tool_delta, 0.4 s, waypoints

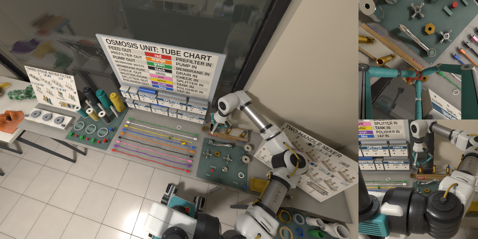R 238 870 433, -1 100 -1, -99 0 11, 17, tips 0 -13 166, 14 7 167, -14 8 167. Base. Camera 971, 0 86 51, 100 0 0

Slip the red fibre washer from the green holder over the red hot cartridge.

R454492510500499502485t500510495i486493492m515491491 B500500500
